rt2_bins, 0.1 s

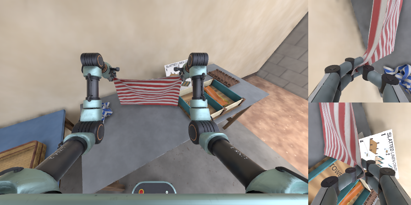R 735 -190 332, 64 4 -77, 77 0 64, 0, tips 0 -3 145, 12 4 148, -12 1 146. L 735 278 335, 65 0 -76, -76 0 -65, 0, tips 0 2 143, 12 -1 146, -12 -1 146. Base. Head 0 48. Camera 132 0 735, 67 0 -74, 0 -100 0

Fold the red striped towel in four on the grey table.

0 128 128 127 128 128 128 255 128 128 128 128 128 128 128 128 128 128 128 127 128 129 127 255 128 128 128 128 128 128 128 128 128 128 128 128 128 128
